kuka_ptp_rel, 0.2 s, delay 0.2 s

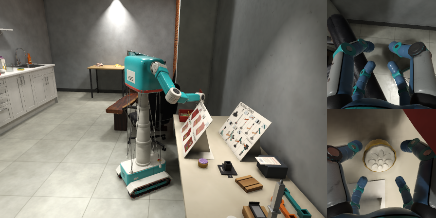R joints -18 61 0 110 -127 77 -88, 284 -536 57, 12 -7 -99, 19 -98 9, 77, tips 0 -46 123, 45 0 123, 0 45 123, -45 0 123. L joints 53 96 -56 138 -119 43 2, 430 295 318, 63 -31 -71, 15 -85 50, 35, tips 0 24 123, 24 0 123, 0 -24 123, -24 0 123. Torso joints 567. Base. Camera -828 -1730 700, 50 81 -32, 86 -51 3

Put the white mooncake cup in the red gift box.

R: PTP_REL {A1 0.25, A2 -0.70, A3 -1.00, A4 -0.96, A5 -0.84, A6 -0.93, A7 -0.21}
R: GRIP(78.1)
L: GRIP(35.2)
